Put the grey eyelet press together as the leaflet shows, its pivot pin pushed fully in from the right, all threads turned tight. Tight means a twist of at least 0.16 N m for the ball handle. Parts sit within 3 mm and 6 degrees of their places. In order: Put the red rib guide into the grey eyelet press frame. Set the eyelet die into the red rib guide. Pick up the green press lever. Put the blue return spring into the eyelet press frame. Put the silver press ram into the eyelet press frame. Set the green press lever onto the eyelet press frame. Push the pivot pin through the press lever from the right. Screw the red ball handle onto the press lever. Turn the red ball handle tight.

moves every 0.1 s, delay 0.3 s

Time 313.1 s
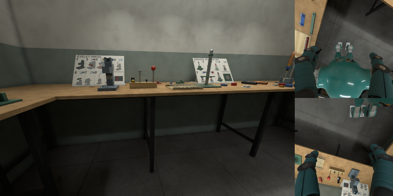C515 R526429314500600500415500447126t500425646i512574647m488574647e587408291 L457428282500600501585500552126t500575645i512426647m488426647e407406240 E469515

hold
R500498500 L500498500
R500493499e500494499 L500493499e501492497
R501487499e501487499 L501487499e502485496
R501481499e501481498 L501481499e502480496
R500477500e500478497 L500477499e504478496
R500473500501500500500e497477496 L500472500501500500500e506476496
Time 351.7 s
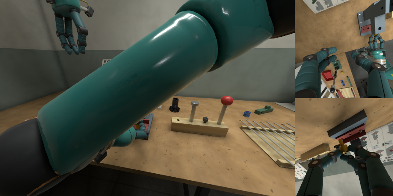C523 R489549314534547581419472551004t500486644i512517647m488497643e531482279 L442492335500600500586500450036t500527645i512474646m488474647e387447286 E511523

hold
R500500500
hold
hold
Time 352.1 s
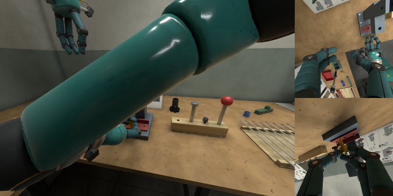C523 R485550315534548581418472551004t500486644i512517647m488497643e528483278 L442492335500600500586500450036t500527645i512474646m488474647e387447286 E511523

hold
R502503506501500502500
R504505512501501504500t500509497i500486495m500499499
R505506515501501504500
R504505514502500503500
R504503514501500502500
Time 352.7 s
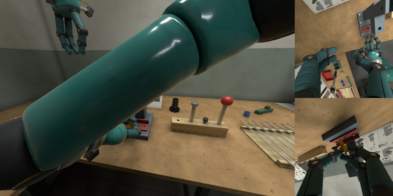C523 R485551316533548582419471550004t500486644i512517647m488497643e529484278 L442492335500600500586500450036t500527645i512474646m488474647e387447286 E511523

R503501513
R503501512500500501500
R502501511
hold
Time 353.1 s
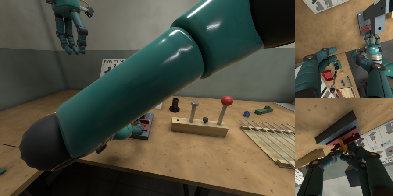C523 R487553323532548582421466550004t500486645i512517647m488496643e531485279 L442492335500600500586500450036t500527645i512474646m488474647e387447286 E511523

R501499503
hold
hold
hold
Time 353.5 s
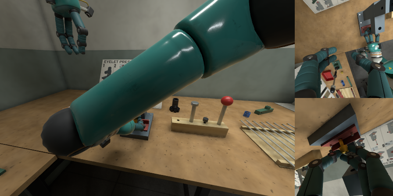C523 R488553326531548582421465550004t500486645i512517647m488496643e532485279 L442492335500600500586500450036t500527645i512474646m488474647e387447286 E511523

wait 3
R502498502
R502499502
R502502502i500485495
R502504502
R501505501
R500506500
R500506500
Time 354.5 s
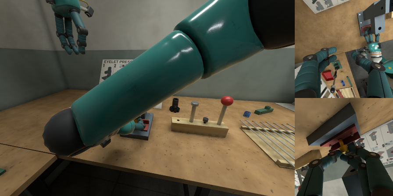C523 R488554327531547582421466550004t500486645i512517647m488497643e532485279 L442492335500600500586500450036t500527645i512474646m488474647e387447286 E511523

R500506500
R500505500
R500505500
R500506500e496501499
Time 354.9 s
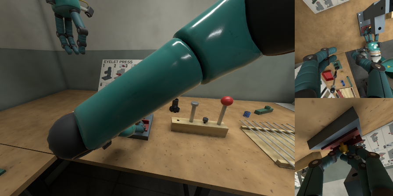C523 R488556327531548582421465551004t500486645i512517647m488497643e532487278 L442492335500600500586500450036t500527645i512474646m488474647e387447286 E511523

R500505500
hold
R500500501
hold
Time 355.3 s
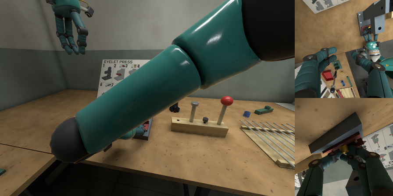C523 R488558327531548582421465550004t500486645i512517647m488497643e531488278 L442492335500600500586500450036t500527645i512474646m488474647e387447286 E511523

hold
hold
hold
hold
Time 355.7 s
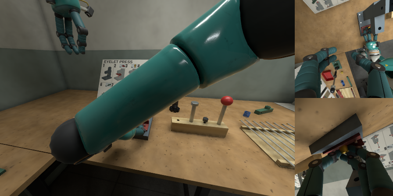C523 R488558327531548582421465550004t500486645i512517647m488497643e531488278 L442492335500600500586500450036t500527645i512474646m488474647e387447286 E511523

R501500501t500504499i500492498
Rt500499500i500499500m500499500
Rt500499500i500501500m500502500
Rt500497500i500503500m500504501
Rt500497500i500504500m500505501
Rt500492500i500507500m500514502
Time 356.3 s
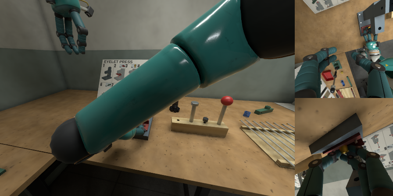C523 R488558327531548582421465550005t500485645i512518647m488496643e531488278 L442492335500600500586500450036t500527645i512474646m488474647e387447286 E511523

Rt500494500i500505499m500519502
Rt500494501m500518503
Rt500495501m500512502
Rt500494501i500502500
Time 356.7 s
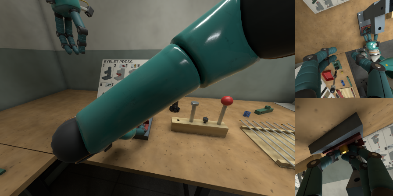C523 R489558327531548582421465550014t500481645i512521647m488503644e531488278 L442492335500600500586500450036t500527645i512474646m488474647e387447286 E511523

R498498495
R495493486t500494501m500502500
R492487476499501500500t500499500m500501500
R491481468499502500500t500506499i500497500m500497499
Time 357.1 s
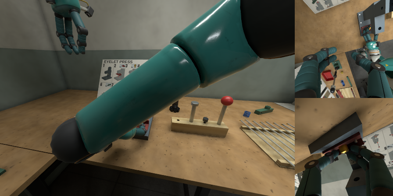C523 R488558327531548582421465550027t500478645i512524646m488520646e531488278 L442492335500600500586500450036t500527645i512474646m488474647e387447286 E511523

R504481463493509501500t500506499m500497500e500490502 L500500500
R528485462484520502500t500501500i500499500m500501500e510479508
R546485465478524503500t500495501i500503501m500506501e521464513
R553484468475522503500t500494501m500508501e532453515
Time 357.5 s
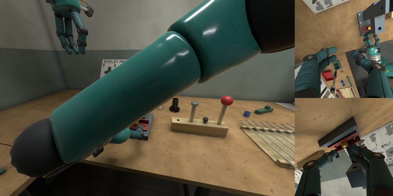C523 R486553318532549581422466552031t500475645i512525646m488521646e530486278 L442492335500600500586500450036t500527645i512474646m488474647e387447286 E511523

R555477473474514503500i500503500e545444512
R555470477473503505500m500503500e564449507
R553461482473491507500t500499500
R552458486473480508500
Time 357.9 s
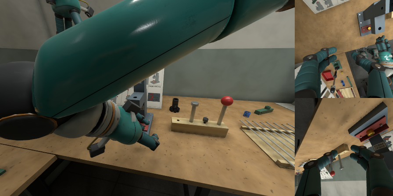C523 R502547302549570552442482579034t500474645i512525647m488524647e538472283 L442492335500600500586500450036t500527645i512474646m488474647e387447286 E511523

R550454489474475509500
R549454490474474510500e588474461
R550454490476474510500e579482453
R552457488479476509500
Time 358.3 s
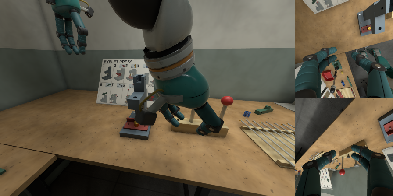C523 R524531293538589526433507573038t500472646i512527646m488527647e571452282 L442492335500600500586500450036t500527645i512474646m488474647e387447286 E511523

R553461484483480508500
R554466481488485507500
R556471477494490507500
R557475474498495506500
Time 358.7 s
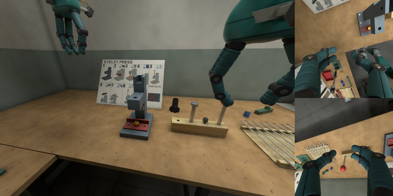C523 R545512287518598505409515539038t500472646i512527646m488527647e605443263 L442492335500600500586500450036t500527645i512474646m488474647e387447286 E511523

R556478472501497505500
R554480473502498505500
R546483477501499504500
R534487483501499503500
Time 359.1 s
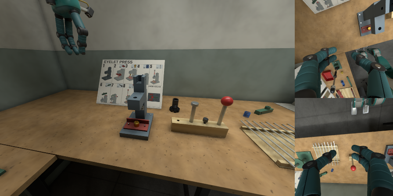C523 R569499277507600497403508522038t500472646i512527646m488527647e625440235 L442492335500600500586500450036t500527645i512474646m488474647e387447286 E511523

R521492490
hold
hold
R500500501
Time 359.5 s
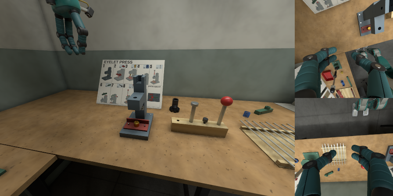C523 R588492267500600500402500519038t500472646i512527646m488527647e631440207 L442492335500600500586500450036t500527645i512474646m488474647e387447286 E511523

hold
B501499498
B504496493
B508491485
